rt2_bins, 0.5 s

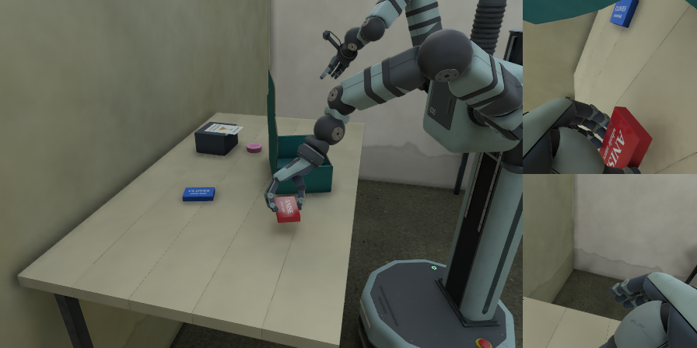R 384 -358 221, 55 -26 -80, -50 -86 -7, 81, tips 13 -10 103, 18 89 104, 3 90 105, -11 90 102. L 584 260 56, 2 34 -94, -100 -3 -3, 46, tips 13 -11 104, 18 -70 105, 3 -70 105, -11 -67 102. Base. Camera 657 1011 525, -2 -89 -45, -100 3 -2

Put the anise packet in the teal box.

0 129 129 128 127 129 132 0 128 128 128 128 128 128 128 128 128 128 128 128 126 124 131 128 128 125 157 127 128 128 128 128 128 128 128 128 129 128 128 128 128 128
